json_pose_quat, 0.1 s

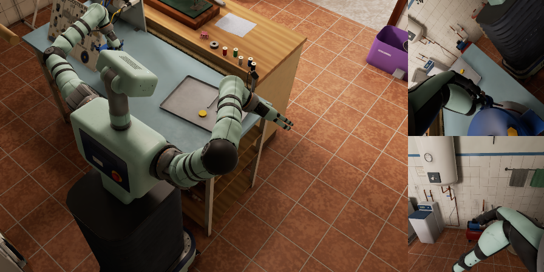R 369 -392 480, 68 -20 -71, -26 -96 2, 81, tips 13 -10 103, 18 89 104, 3 90 105. L 412 490 239, 0 12 -99, -3 99 12, 0, tips 17 -35 103, 20 -50 106, 5 -40 101. Base. Camera -447 -715 1438, 49 38 -79, 63 -78 1
{"right": {"position": [0.369, -0.392, 0.480], "rotation": [0.059, 0.916, -0.120, 0.377], "gripper": 0.081, "thumb": [0.013, -0.010, 0.103], "index": [0.018, 0.089, 0.104], "middle": [0.003, 0.090, 0.105]}, "left": {"position": [0.412, 0.490, 0.239], "rotation": [0.002, -0.014, 0.998, 0.059], "gripper": 0.000, "thumb": [0.017, -0.035, 0.103], "index": [0.020, -0.050, 0.106], "middle": [0.005, -0.040, 0.101]}, "base": [0.000, 0.000, 0.000]}

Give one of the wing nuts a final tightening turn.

{"right": {"position": [0.369, -0.392, 0.479]}, "left": {"position": [0.412, 0.490, 0.236], "rotation": [-0.006, -0.092, 0.994, 0.062], "thumb": [0.017, -0.034, 0.103], "index": [0.020, -0.051, 0.106], "middle": [0.005, -0.041, 0.101]}}
